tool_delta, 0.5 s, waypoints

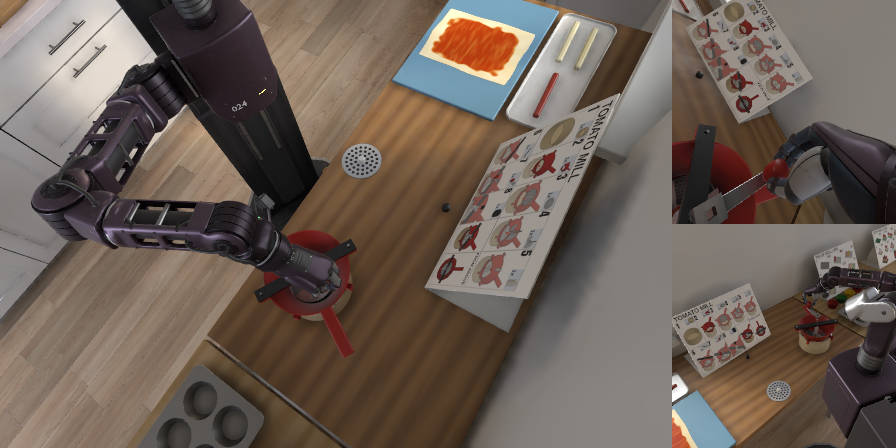R -123 659 165, 1 99 -15, 97 -4 -24, 17, tips 13 24 104, 20 54 105, 5 52 105, -9 35 47, -18 35 43. Base. Camera 883, -13 92 38, 99 14 0

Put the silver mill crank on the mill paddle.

R501499504500500500486t502521493i498489497m500489495r500500500l500500500 B500500500
